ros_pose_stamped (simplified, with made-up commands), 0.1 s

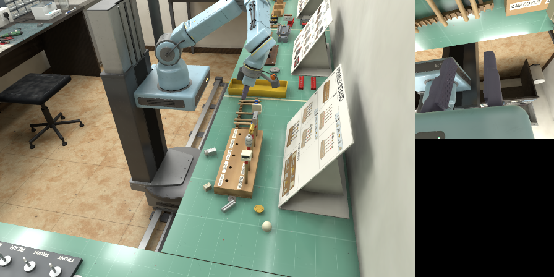R 436 -284 152, -26 -1 -97, 4 -100 0, 36. Base. Camera 583 -1280 743, -23 76 -61, 97 23 -7
pose: {position: {x: 0.4361, y: -0.2838, z: 0.1522}, orientation: {x: 0.991, y: 0.021, z: -0.131, w: 0.004}}
gripper: {position: 0.0365}
base: {forward: 0.0000, left: 0.0000, turn_left: 0.000}

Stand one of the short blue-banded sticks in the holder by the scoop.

pose: {position: {x: 0.4366, y: -0.2846, z: 0.1516}, orientation: {x: 0.991, y: 0.021, z: -0.132, w: 0.003}}
base: {forward: -0.0012, left: 0.0088, turn_left: 0.000}
